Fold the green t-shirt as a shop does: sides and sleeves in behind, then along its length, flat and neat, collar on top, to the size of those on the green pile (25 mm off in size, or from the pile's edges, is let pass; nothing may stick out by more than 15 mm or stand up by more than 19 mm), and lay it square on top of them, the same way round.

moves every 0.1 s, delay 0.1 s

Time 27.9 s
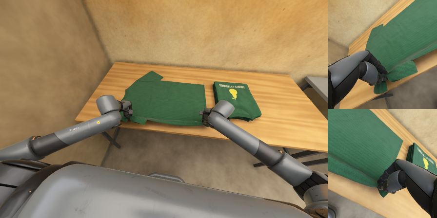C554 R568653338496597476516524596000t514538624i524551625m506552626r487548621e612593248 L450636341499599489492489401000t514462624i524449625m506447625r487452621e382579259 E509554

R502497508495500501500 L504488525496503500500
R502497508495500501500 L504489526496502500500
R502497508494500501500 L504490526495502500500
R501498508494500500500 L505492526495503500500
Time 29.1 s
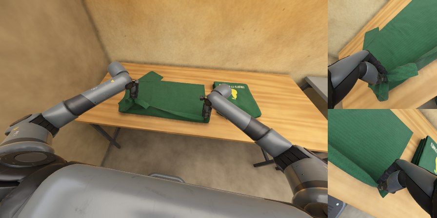C554 R570651348492587452515549586000t514538624i524551625m506552626r487548621e605590265 L455629371494596472480472406000t514462624i524449625m506447625r487452621e397580290 E509554

R501503507494500501500 L503506517498502501500
R501503506495500500500 L503507515499503501500
R501501503 L502504509
hold
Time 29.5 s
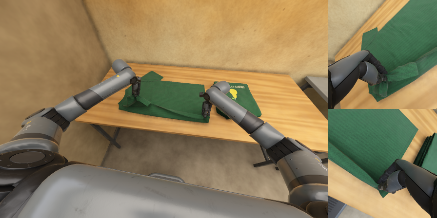C554 R570652350491583444514556581000t514538624i524551625m506552626r487548621e601589271 L457632378492595470477469408000t514462624i524449625m506447625r487452621e403581295 E509554

hold
hold
R500500500500500501500
hold
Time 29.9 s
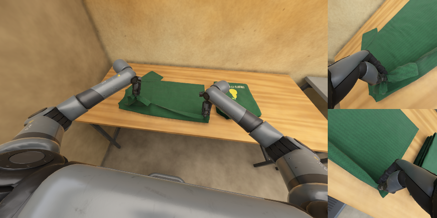C554 R570652350491582444514557581000t514538624i524551625m506552626r487548621e601589272 L457632379492595470476469408000t514462624i524449625m506447625r487452621e404581296 E509554

hold
L500500500
hold
hold
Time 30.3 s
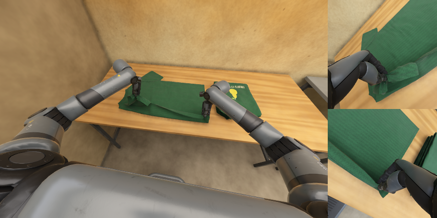C554 R570652350491582444513557581000t514538624i524551625m506552626r487548621e601589272 L457632379492595470476469408000t514462624i524449625m506447625r487452621e404581296 E509554

hold
hold
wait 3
R501501503498500500500 L501504506499501500500
R501502505496500500500 L503509513498502500500
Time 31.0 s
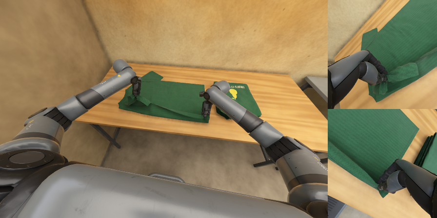C554 R570652350491582444513557581000t514538624i524551625m506552626r487548621e601589272 L457632379492595470476469408000t514462624i524449625m506447625r487452621e404581296 E509554

R501503506496500501500 L504511516498502501500
R501503506496500501500 L504510516498502501500
R501502506496500501500 L504509515498503501500
R501502505496500501500 L503509515498503500500
